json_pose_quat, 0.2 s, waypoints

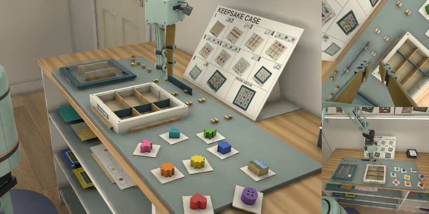R 273 -618 102, -1 -1 -100, -99 14 1, 30. Base. Camera -879 -1059 546, 84 33 -43, 37 -93 0
{"arm": {"position": [0.273, -0.618, 0.102], "rotation": [0.007, 0.655, -0.755, 0.000], "gripper": 0.030}, "base": [0.000, 0.000, 0.000]}

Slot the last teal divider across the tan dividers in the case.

{"arm": {"position": [0.320, -0.622, 0.102], "rotation": [0.000, 0.543, -0.840, 0.006]}}
